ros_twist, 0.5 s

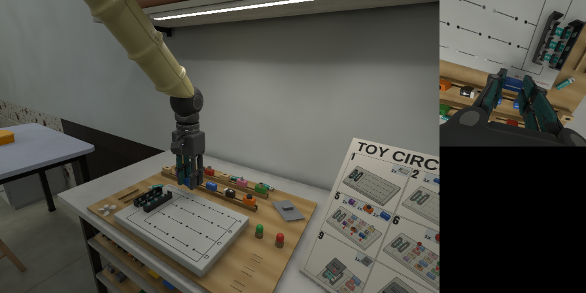R 783 -441 885, 1 0 -100, 46 89 0, 33. Camera 197 -602 1213, 93 12 -35, 13 -99 1

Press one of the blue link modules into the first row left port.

twist: {linear: {x: -0.051, y: -0.008, z: -0.017}, angular: {x: 0.00, y: 0.00, z: 0.00}}
gripper: {position: 0.024}
